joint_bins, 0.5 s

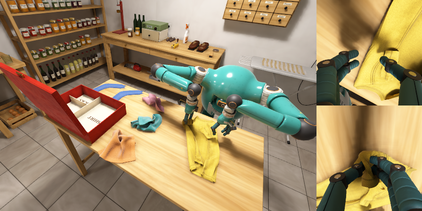R joints 119 75 -72 125 103 -90 -102, 424 -163 49, 0 0 -100, -100 1 0, 1, tips 0 -12 147, 12 6 147, -12 6 148. L joints 120 50 -67 116 -80 95 43, 413 37 52, -1 0 -100, 64 -77 0, 42, tips 0 30 146, 12 -29 147, -12 -29 147. Torso joints 332. Base. Camera 1116 -7 714, -68 -37 -63, -51 86 5

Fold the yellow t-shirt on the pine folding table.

126 130 128 129 126 129 126 0 128 128 128 128 128 128 128 128 128 127 126 127 127 126 127 128 85 128 128 128 128 128 128 128 128 128 128 128 128 128
